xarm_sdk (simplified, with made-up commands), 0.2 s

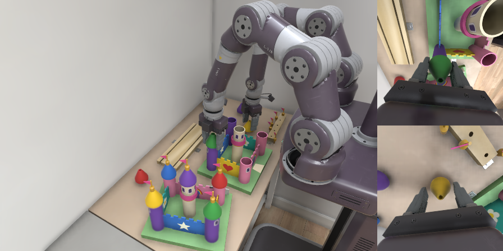R 361 -262 39, 1 0 -100, -78 63 -1, 64. L 394 65 149, -1 0 -100, -99 16 1, 52. Base. Camera 62 745 784, 44 -68 -59, -86 -52 -3
right.set_servo_cartesian([361.3, -262.1, 39.3, -179.7, 0.1, -129.0])
right.set_gripper_position(580)
left.set_servo_cartesian([393.5, 64.8, 149.1, 179.5, 0.2, -99.4])
left.set_gripper_position(466)
base.move(0.0, 0.0, 0.0)

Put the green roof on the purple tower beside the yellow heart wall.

right.set_servo_cartesian([361.3, -262.8, 20.8, -179.4, 0.3, -129.0])
left.set_servo_cartesian([393.5, 64.8, 149.3, 179.5, 0.1, -99.4])
left.set_gripper_position(424)
base.move(0.1, 0.0, 0.0)
